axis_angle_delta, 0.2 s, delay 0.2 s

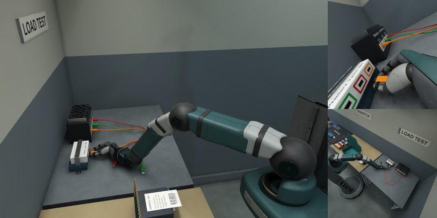R 552 -640 17, 92 -28 -28, -29 -96 0, 5, tips 15 33 124, 15 62 125, 7 44 65. Base. Camera 580 384 705, -32 -84 -43, -93 36 0

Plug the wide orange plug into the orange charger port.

position: -1.3 -0.4 0.4; rotation: 0.16 0.96 -0.23 2.6; gripper: 0.0; thumb: 0.0 0.7 -0.2; index: 0.1 -0.9 -0.3; middle: 0.0 0.0 -0.1
base: 0.0 0.0 0.0
